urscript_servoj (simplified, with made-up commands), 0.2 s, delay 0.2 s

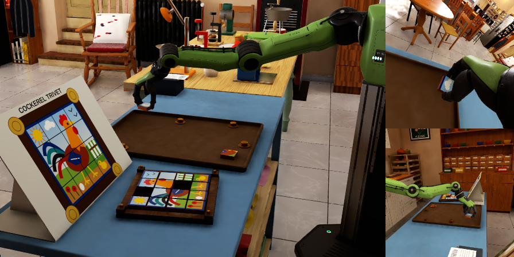R joints 53 48 34 -71 48, 509 -713 70, 0 0 -100, 11 -99 0, 40, tips 15 19 124, 24 73 125, 7 73 125, -10 42 56. Torso joints 627. Base. Camera 1575 477 605, -69 -62 -37, -67 74 1
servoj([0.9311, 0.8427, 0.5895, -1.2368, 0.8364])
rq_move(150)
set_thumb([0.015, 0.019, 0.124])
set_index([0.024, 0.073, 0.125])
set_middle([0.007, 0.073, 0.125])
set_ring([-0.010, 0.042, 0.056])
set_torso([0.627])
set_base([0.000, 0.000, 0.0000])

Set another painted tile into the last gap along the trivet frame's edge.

servoj([0.9286, 0.8408, 0.5828, -1.2295, 0.8388])
rq_move(188)
set_thumb([0.015, 0.030, 0.122])
set_index([0.023, 0.067, 0.124])
set_middle([0.006, 0.067, 0.123])
set_torso([0.669])
set_base([0.000, 0.000, 0.0002])
